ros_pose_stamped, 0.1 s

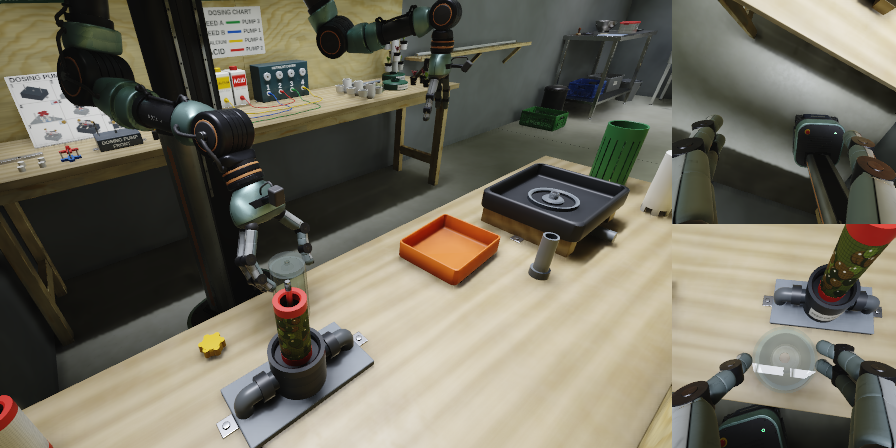R 490 -354 98, 49 -11 -87, -22 -98 0, 70, tips 0 -44 146, 12 43 147, -12 43 147. L 517 334 204, 0 0 -100, 0 -100 0, 126, tips 0 75 145, 12 -74 147, -12 -74 147. Base. Camera 795 -697 455, -44 73 -52, 86 50 -3
right_pose: {position: {x: 0.4905, y: -0.3536, z: 0.0977}, orientation: {x: 0.960, y: -0.108, z: 0.257, w: 0.030}}
right_gripper: {position: 0.0696}
right_thumb: {thumb_x: 0.0000, thumb_y: -0.0439, thumb_z: 0.1455}
right_index: {index_x: 0.0115, index_y: 0.0429, index_z: 0.1467}
right_middle: {middle_x: -0.0115, middle_y: 0.0428, middle_z: 0.1465}
left_pose: {position: {x: 0.5165, y: 0.3339, z: 0.2044}, orientation: {x: 1.000, y: 0.000, z: -0.001, w: 0.000}}
left_gripper: {position: 0.1261}
left_thumb: {thumb_x: 0.0000, thumb_y: 0.0751, thumb_z: 0.1454}
left_index: {index_x: 0.0115, index_y: -0.0741, index_z: 0.1465}
left_middle: {middle_x: -0.0115, middle_y: -0.0741, middle_z: 0.1465}
base: {forward: 0.0000, left: 0.0000, turn_left: 0.000}

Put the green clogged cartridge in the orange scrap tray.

right_pose: {position: {x: 0.4905, y: -0.3540, z: 0.1098}, orientation: {x: 0.960, y: -0.108, z: 0.257, w: 0.030}}
right_gripper: {position: 0.0702}
right_thumb: {thumb_x: 0.0000, thumb_y: -0.0445, thumb_z: 0.1455}
right_index: {index_x: 0.0115, index_y: 0.0434, index_z: 0.1466}
right_middle: {middle_x: -0.0115, middle_y: 0.0426, middle_z: 0.1465}
left_pose: {position: {x: 0.5164, y: 0.3338, z: 0.2045}, orientation: {x: 1.000, y: 0.000, z: -0.001, w: 0.000}}
base: {forward: 0.0001, left: -0.0003, turn_left: 0.000}
